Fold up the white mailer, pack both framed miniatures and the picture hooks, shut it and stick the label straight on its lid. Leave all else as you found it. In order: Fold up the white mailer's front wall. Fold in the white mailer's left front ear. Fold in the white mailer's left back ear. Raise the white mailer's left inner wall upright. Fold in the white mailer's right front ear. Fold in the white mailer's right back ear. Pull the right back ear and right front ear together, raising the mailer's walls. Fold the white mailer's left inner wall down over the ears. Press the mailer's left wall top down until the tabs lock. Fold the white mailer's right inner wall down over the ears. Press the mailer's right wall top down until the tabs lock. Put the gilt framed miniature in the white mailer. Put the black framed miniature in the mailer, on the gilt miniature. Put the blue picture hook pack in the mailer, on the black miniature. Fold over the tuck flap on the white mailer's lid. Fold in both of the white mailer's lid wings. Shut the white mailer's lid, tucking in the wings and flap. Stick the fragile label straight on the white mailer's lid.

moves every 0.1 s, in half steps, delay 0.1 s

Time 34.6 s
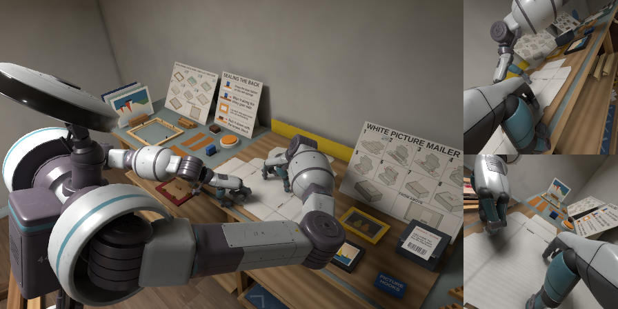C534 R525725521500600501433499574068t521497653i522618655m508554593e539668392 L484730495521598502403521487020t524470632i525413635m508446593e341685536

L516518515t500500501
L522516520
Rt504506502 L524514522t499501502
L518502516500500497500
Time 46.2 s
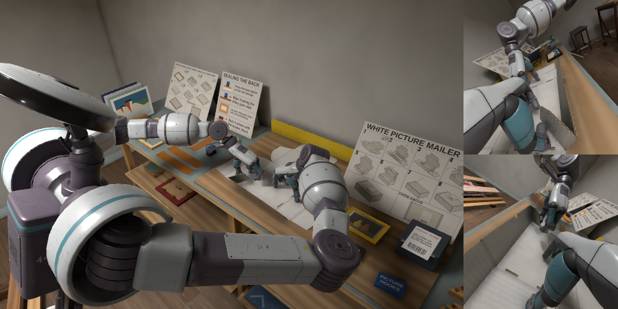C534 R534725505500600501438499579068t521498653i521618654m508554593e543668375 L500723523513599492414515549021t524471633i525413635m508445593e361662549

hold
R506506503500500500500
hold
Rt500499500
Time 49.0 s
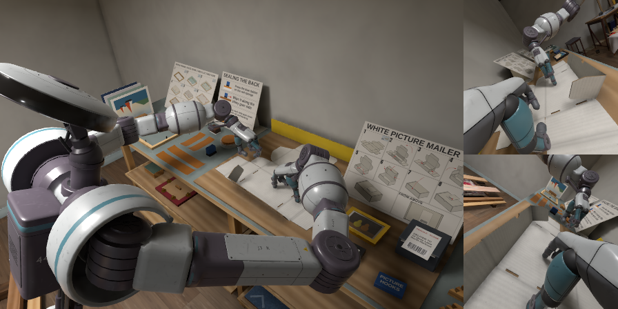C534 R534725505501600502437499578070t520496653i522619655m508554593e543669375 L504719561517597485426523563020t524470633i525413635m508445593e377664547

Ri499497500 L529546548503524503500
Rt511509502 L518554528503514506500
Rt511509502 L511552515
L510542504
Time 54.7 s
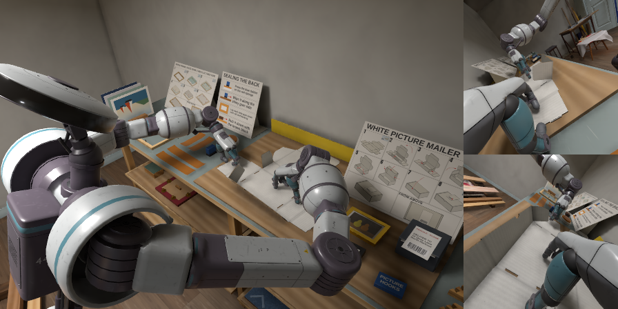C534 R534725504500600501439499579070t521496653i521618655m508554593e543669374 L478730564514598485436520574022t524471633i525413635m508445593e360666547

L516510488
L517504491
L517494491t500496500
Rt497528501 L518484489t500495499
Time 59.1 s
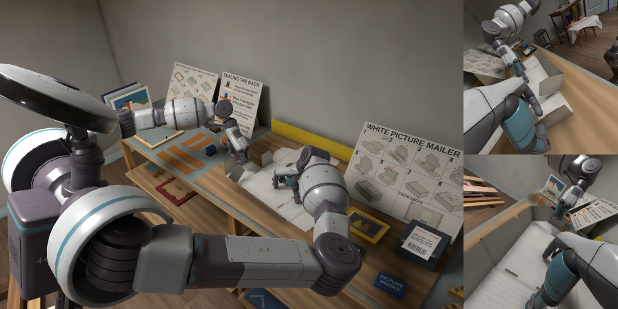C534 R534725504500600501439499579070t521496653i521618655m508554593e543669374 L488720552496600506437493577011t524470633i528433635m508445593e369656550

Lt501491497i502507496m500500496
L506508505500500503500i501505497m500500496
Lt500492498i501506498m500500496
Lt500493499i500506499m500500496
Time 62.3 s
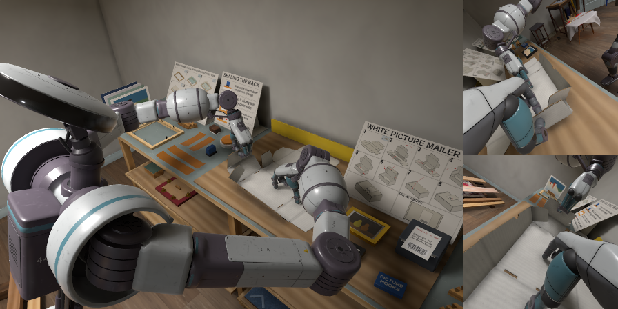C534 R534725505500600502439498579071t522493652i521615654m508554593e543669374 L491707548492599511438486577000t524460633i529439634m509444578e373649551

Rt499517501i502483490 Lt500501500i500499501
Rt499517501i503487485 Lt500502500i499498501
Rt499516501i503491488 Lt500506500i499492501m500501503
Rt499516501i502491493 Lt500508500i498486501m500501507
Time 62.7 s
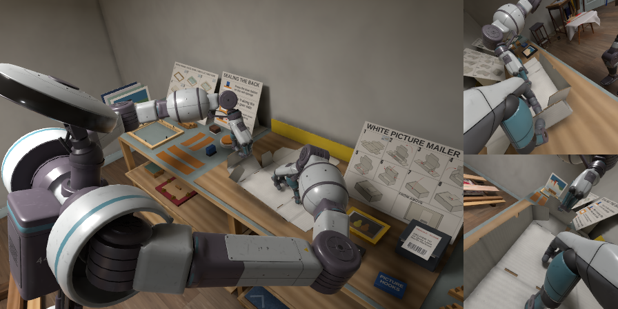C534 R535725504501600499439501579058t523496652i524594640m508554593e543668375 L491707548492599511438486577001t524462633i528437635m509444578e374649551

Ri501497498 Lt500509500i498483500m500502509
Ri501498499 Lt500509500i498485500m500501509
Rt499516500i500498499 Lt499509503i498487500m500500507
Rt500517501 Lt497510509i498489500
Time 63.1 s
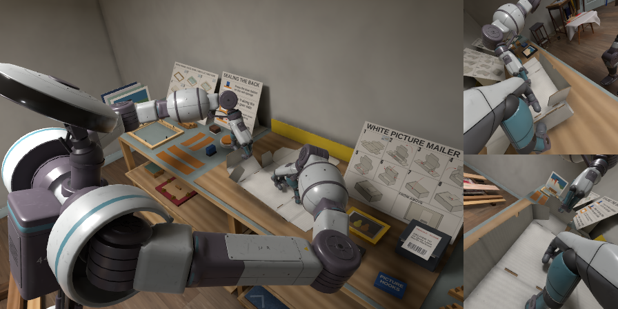C534 R534726504502600500439502579056t521495651i525588635m508554593e543668375 L491707548492599511438486577021t524473633i526418635m509447589e374649551

Rt501520498 Lt496510514i498489504m500499502
Rt502523492 Lt498509514i497490509
Rt503527485 Lt502510510i498493512m500500501
Rt503527484 Lt502510505i498494513
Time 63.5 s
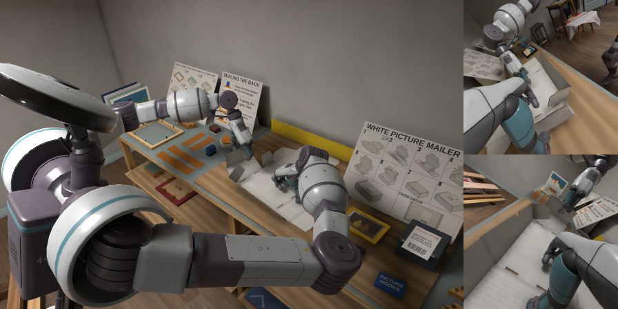C534 R536726503503600500439502579046t521504647i525587635m508554593e543669373 L492707547491599511438486577041t521486649i523403643m509446592e374649551

Rt503519489 Lt501510502i499490509
Rt501505502i501494499m500500499 Lt502511501i500492505
Rt501509503i502487495m500500496 Lt502511501i500488502
Rt502517499i503482492 Lt502510500i500489500
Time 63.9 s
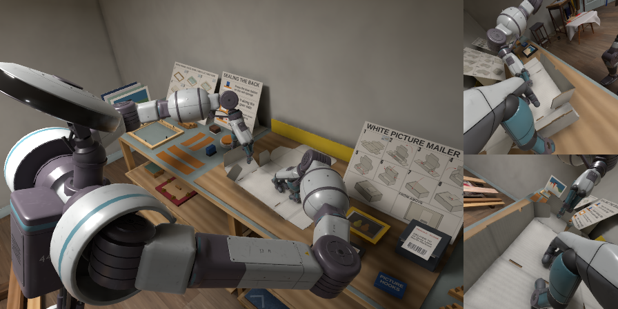C534 R534729505498600504438496579021t523527634i526583634m508554592e542671373 L492707548491599511438486577061t524500653i521392654m509446593e373649551

Rt502516494i502488495m500500496 Lt497506500i500492500
Rt501496498i498513505m500500503 Lt497502500i500497500
Rt500488501m500500503 Lt497499500
Rt499485503 Lt499497500
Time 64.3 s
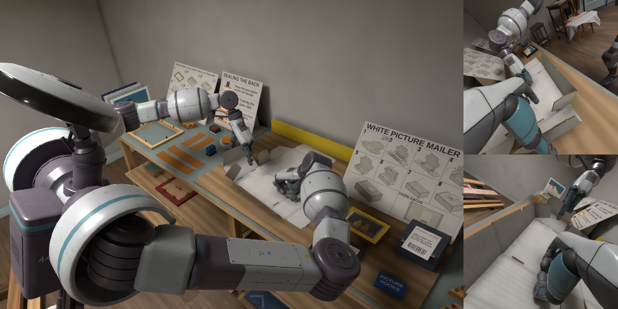C534 R534730505497600505438494578007t525538630i527578633m509554590e542672372 L492707548491599511438486577073t522507653i521382655m509446593e373649551

Rt499488503m500500502 Lt499497500
Rt500491502i499502501 Lt500497500
Rt500493501
hold
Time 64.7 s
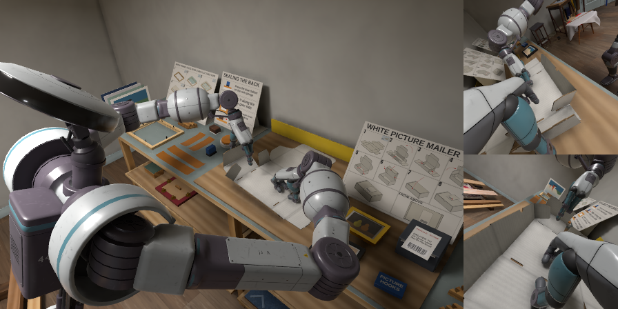C534 R534730505497600505438494578022t524528632i525587635m509554593e542672372 L492707548491599511438486577069t521503654i521382655m509446593e373649551

Rt500496501
Rt500498501
hold
Rt500499501
Rt500500501
hold
Rt500501500i500499500
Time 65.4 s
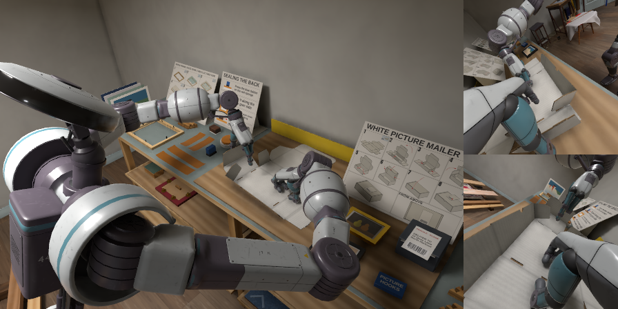C534 R534730505496600505438494578022t524528631i525587635m509554593e542672372 L492707548491599511438486577069t521503654i521382655m509446593e374649551

hold
hold
Rt500501500
hold
hold
Ri500499501
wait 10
R501508499
R507482493 L499486501
R514448485e514470485 L497466503
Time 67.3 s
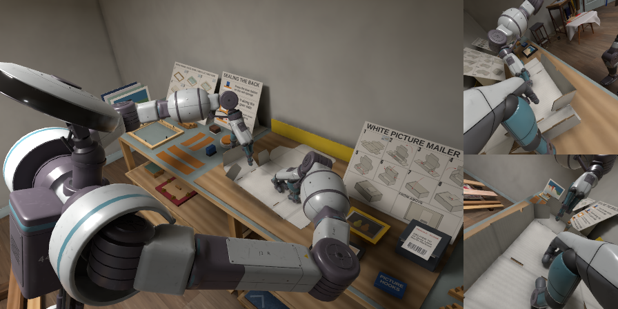C534 R534729504496600505438494578021t524529631i525586635m509554593e542672372 L492707548491599511438486577069t521503654i521382655m509446593e373649551

R518420481500500500500t500500502e519458482 L499448501
R515414478t500501502e518458481 L501446499499500499500
R516420477e516464482 L514458485493498496500
R516418480e513464482 L533468470488498492500
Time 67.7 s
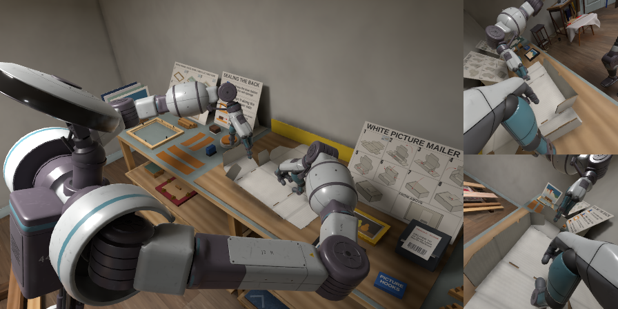C534 R538712500496600506438493578020t524529633i525586636m509554593e546664367 L493696547493599509437488577069t521503654i521382655m509446593e373645552

R503448473503510503500e510480457 L545480460487498491500
R486482465509524502500 L549484455487496488500
R473508456510532504500 L546498453487496488500
R468506457513534504500 L546508453488498489500
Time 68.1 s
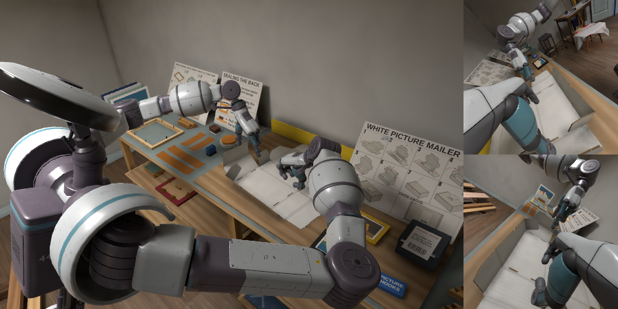C534 R536705493496599510450489586020t524530633i525586636m509554593e547662354 L503693538500600499435501576069t521503654i521382655m509446593e378648551

R467506459513534504500 L541528461493498493500e525522490
R466508460513534504500 L536552470496500496500e525524490
R469508460513534504500 L529564478e521528489
R469510460513532504500 L527568479499500499500e522532488
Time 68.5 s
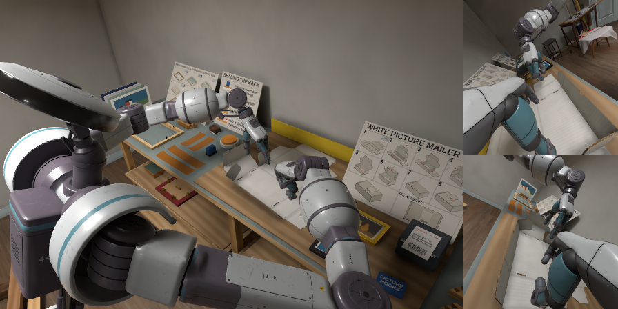C534 R529706485498598520473480594020t524530633i525586636m509554593e545662337 L511702531503600495435506576069t521503654i521382655m509446593e384653549

R469506460514532502500 L522576482e518536487
R467508459514532502500 L514588488e511540485
R466506460514534502500 L505564494
R466506460513534504500 L501526499
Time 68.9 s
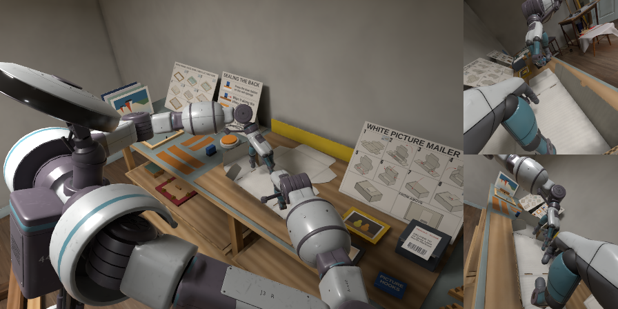C534 R523707477502595530497470595020t524530633i525586636m509554593e540665322 L514717528503600495435506576069t521503654i521382655m509446593e387660546

R466508460513532504500
R467508462511532502500
R479504473508522500500
R493502490504510498500
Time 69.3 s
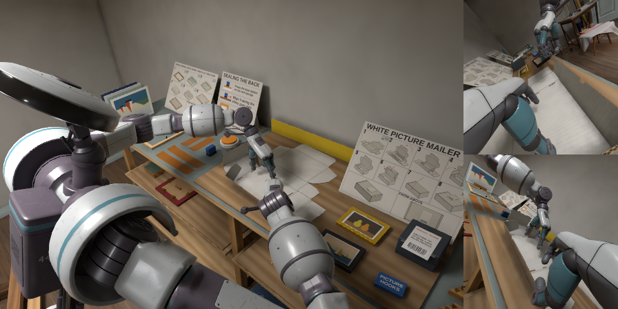C534 R517708470507593537517463591020t524530633i525586636m509554593e534672313 L514718528504600495435506576069t521503654i521382655m509446593e387661546

hold
hold
hold
hold
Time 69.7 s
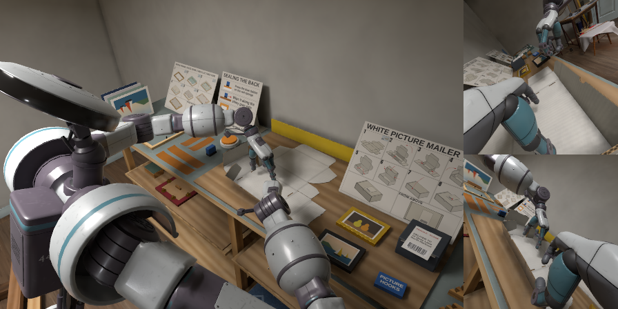C534 R517708470508593537518462591020t524530633i525586636m509554593e533673313 L514718528504600495435506576069t521503654i521382655m509446593e387661546

L500516500
L500536500
R500502500 L500548500
L501546501
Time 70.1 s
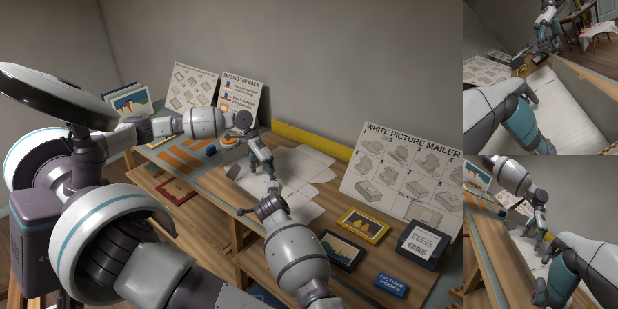C534 R517708470508593537518462591020t524530633i525586636m509554593e533673313 L514724528504600495435506576069t521503654i521382655m509446593e387664545

L500548500
L497556500e501520493
L496560502t499497500
L496556507t501495501
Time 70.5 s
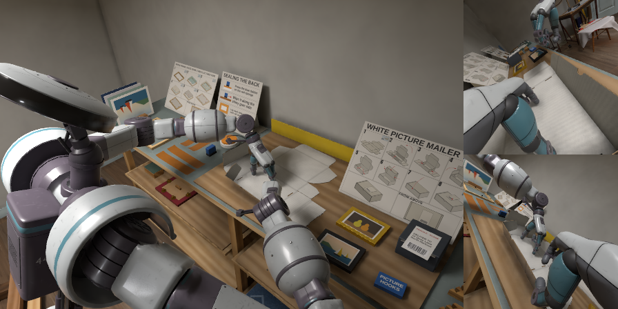C534 R516708468508592537518462591020t524530633i525586636m509554593e533673312 L515726527502600499435502576073t520507652i521382655m509446593e389663544

R505504510499500501500 Li500502500
Lt501490502i500507501m500500498
R506502508 Lt501489502i500509501m500501496
R497518521 Lt501490502i501508502
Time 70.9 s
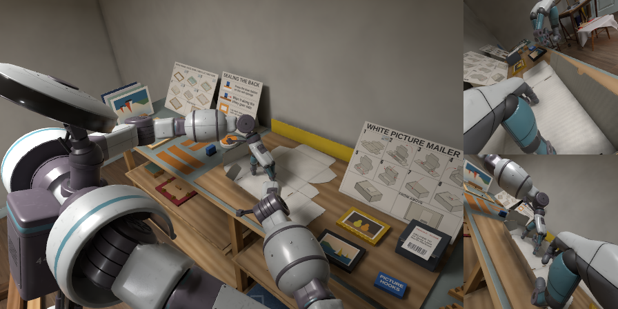C534 R516708469507593537518462591020t524530633i525586636m509554593e533673313 L514726527501600499435501576073t521506653i521381654m509446591e389663544

R486540539 Lt501491501i501506501m500500496
R487562537 Lt501492501m500500496
R498574523 Lt501489502i500508501m500500496
R513568515e489524503 Lm500500496
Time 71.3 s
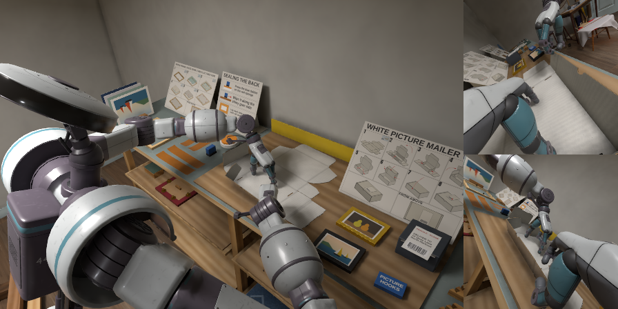C534 R514719474507593537518463591020t524530633i525586636m509554593e531682318 L515726527501600499435501576072t521506652i522381654m509446586e389663544

R523548519 Lt501491501i500507501m500500497
R531522526i500501499 Lt501492501i500505501m500499498
R535508530 L495554509t501493501m500499500
R537496531497498500500 Li500504501m500499502
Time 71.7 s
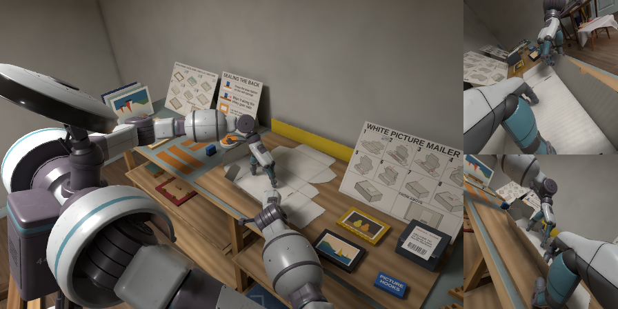C534 R519725477507593537518462591020t524530633i525587635m509554593e531683320 L514726527501600499435501576073t521506652i521380654m509446583e389663544

R537492531496494502500 Lt501494502i500504501m500500503
R534488534493490502500 Li500503501m500500504
R531488537490488502500 Lt501495501
R525488550489484503500 Lt501492501i501505501m500500503
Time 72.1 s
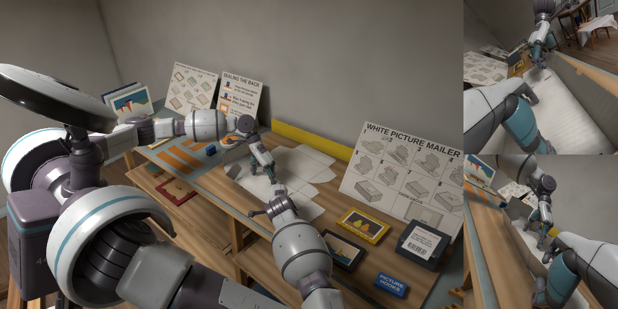C534 R524723483505594533512466593020t524530633i525587635m509554593e536678327 L514726527501600500435501576073t521506653i521381655m509446587e389663544

R518488563487480502500e537458572 Lt501488501i501510501m500501500
R506488571486476501500 Lt501482502i501515501m500500497
R492492571486474501500 Lt501484502i501513501m500500496
R479498562486470501500 Lt500487502i500510501m500500496
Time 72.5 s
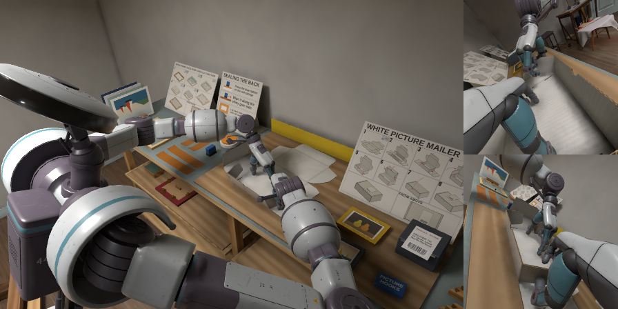C534 R525720494500597525497476597024t523527635i525587635m508555594e543670343 L515726527501600499435501576073t521506652i521381654m509446585e389663544

R470502554487466502500m500499499 Lt500489502i500507502m500500496
R462506547489466500500t502506496m500498498 Lt501490502i500505502
R455510543492466500500t504508495 Lt501492502i501504501m500499499
R448516533492466500500t505511493 Lt501491501m500500502
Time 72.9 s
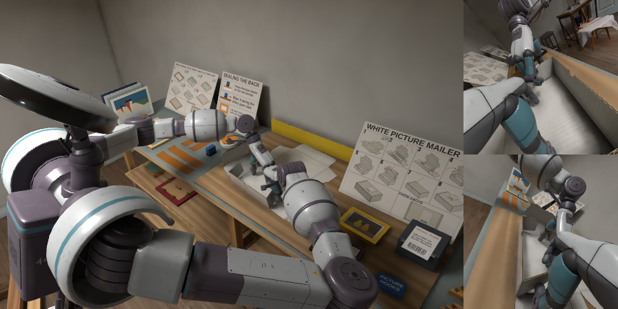C534 R517720502496599515471484594023t522528634i525587635m508555593e545667358 L514726527502600499435502576072t521506652i521382655m509445581e389663544

R450522522490468499500t504506496e499498551 Lt501488502i501508501
R451524512493478499500e499500537 Lt501485502i501513502m500499500
R456526506 Lt500488502i500510501m500499497
R492512503499500501500t500500501 Lt500489502i500508501
